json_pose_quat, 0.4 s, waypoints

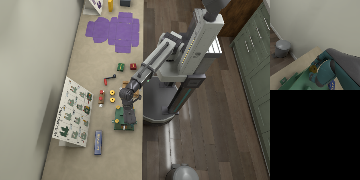R 356 571 178, 0 -1 -100, -22 98 -1, 21, tips 15 30 122, 24 66 123, 6 65 123, -9 31 78, -18 32 70. Base. Camera 420 961 1370, -7 -47 -88, -100 3 6
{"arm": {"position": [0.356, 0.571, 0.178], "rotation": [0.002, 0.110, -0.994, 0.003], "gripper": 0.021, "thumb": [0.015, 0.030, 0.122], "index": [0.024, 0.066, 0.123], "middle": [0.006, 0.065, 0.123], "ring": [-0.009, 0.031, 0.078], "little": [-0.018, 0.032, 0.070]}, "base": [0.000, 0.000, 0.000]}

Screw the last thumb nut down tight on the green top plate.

{"arm": {"position": [0.355, 0.571, 0.178], "rotation": [0.004, -0.341, -0.940, 0.003], "gripper": 0.003, "thumb": [0.016, 0.041, 0.118], "index": [0.023, 0.059, 0.121], "middle": [0.006, 0.059, 0.121], "ring": [-0.009, 0.030, 0.072], "little": [-0.015, 0.032, 0.063]}}
